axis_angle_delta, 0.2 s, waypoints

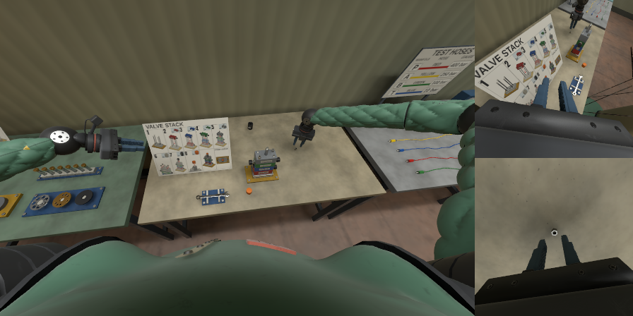R 757 -358 61, 0 0 -100, -34 -94 0, 30. L 519 390 322, 38 -73 -57, -89 -46 0, 20. Base. Head 1 55. Camera 133 3 809, 57 1 -82, 2 -100 0

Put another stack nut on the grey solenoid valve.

right position: 0.0 -0.3 0.0
left position: -0.1 -0.2 0.0
base: 0.0 0.0 0.0
